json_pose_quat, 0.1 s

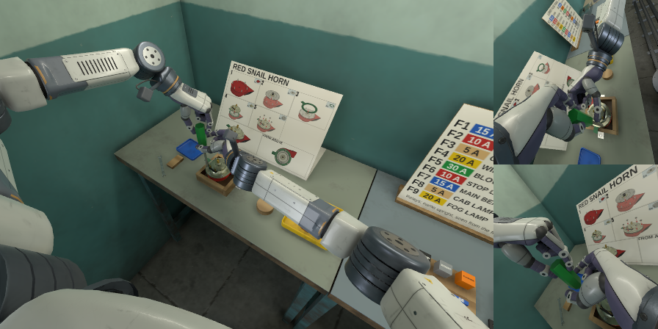R 552 368 164, -5 95 -31, 100 5 0, 23, tips 15 20 124, 15 73 126, 6 43 74, -10 40 66, -21 39 60. L 553 372 206, 0 0 -100, -41 91 0, 12, tips 15 -27 124, 15 -63 125, 6 -45 62, -10 -43 56, -22 -42 51. Base. Head 24 48. Camera 121 32 646, 61 27 -74, 41 -91 0
{"right": {"position": [0.552, 0.368, 0.164], "rotation": [0.427, -0.557, -0.586, -0.404], "gripper": 0.023, "thumb": [0.015, 0.020, 0.124], "index": [0.015, 0.073, 0.126], "middle": [0.006, 0.043, 0.074], "ring": [-0.010, 0.040, 0.066], "little": [-0.021, 0.039, 0.060]}, "left": {"position": [0.553, 0.372, 0.206], "rotation": [0.000, 0.208, -0.978, -0.001], "gripper": 0.012, "thumb": [0.015, -0.027, 0.124], "index": [0.015, -0.063, 0.125], "middle": [0.006, -0.045, 0.062], "ring": [-0.010, -0.043, 0.056], "little": [-0.022, -0.042, 0.051]}, "base": [0.000, 0.000, 0.000], "head": [0.420, 0.838]}

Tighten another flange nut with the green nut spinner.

{"right": {"position": [0.553, 0.368, 0.164], "middle": [0.006, 0.044, 0.074]}, "left": {"position": [0.553, 0.371, 0.206], "rotation": [0.000, -0.031, -1.000, -0.001], "gripper": 0.000, "thumb": [0.016, -0.040, 0.121], "index": [0.017, -0.052, 0.122], "ring": [-0.011, -0.043, 0.056], "little": [-0.021, -0.042, 0.051]}, "head": [0.418, 0.837]}
